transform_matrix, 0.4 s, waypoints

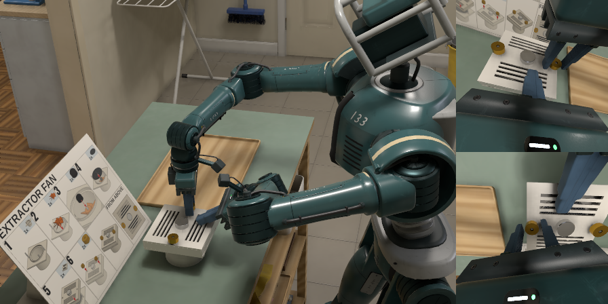R 500 -105 106, 0 -2 -100, 4 100 -2, 36. L 467 -45 106, 81 -22 -54, -25 -97 2, 0. Base. Camera 388 1225 1091, 0 -85 -53, -100 3 -5
right matrix: -0.999 0.038 -0.003 0.500 0.038 0.999 -0.016 -0.105 0.002 -0.016 -1.000 0.106; gripper: 0.036
left matrix: 0.529 -0.249 0.811 0.467 -0.116 -0.968 -0.221 -0.045 0.841 0.023 -0.541 0.106; gripper: 0.000
base: 0.000 0.000 0.000

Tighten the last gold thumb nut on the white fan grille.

right matrix: -0.889 -0.457 -0.004 0.501 -0.457 0.889 -0.016 -0.104 0.011 -0.013 -1.000 0.105; gripper: 0.000
left matrix: 0.555 -0.248 0.794 0.466 -0.126 -0.968 -0.215 -0.043 0.822 0.019 -0.569 0.095
